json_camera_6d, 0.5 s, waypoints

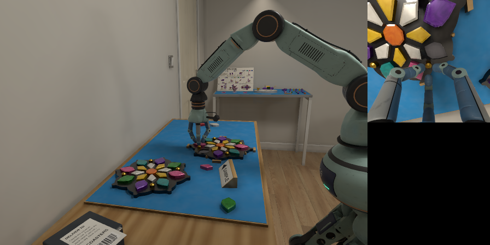R 69 82 1102, 4 96 27, -91 14 -38, 19, tips 0 -17 147, 15 9 146, -15 8 146. Base. Camera 433, -3 -96 -26
{"arm": {"position": [0.069, 0.082, 1.102], "rotation": [0.404, 0.228, -0.886, -0.914, 0.142, -0.380], "gripper": 0.019, "thumb": [0.000, -0.017, 0.147], "index": [0.015, 0.009, 0.146], "middle": [-0.015, 0.008, 0.146]}, "base": [0.000, 0.000, 0.000]}

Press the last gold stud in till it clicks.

{"arm": {"position": [0.070, 0.089, 1.105], "rotation": [0.404, 0.229, -0.886, -0.914, 0.144, -0.379], "gripper": 0.001, "thumb": [0.000, -0.007, 0.147], "index": [0.008, 0.004, 0.147], "middle": [-0.008, 0.004, 0.147]}, "base": [0.000, 0.000, 0.000]}
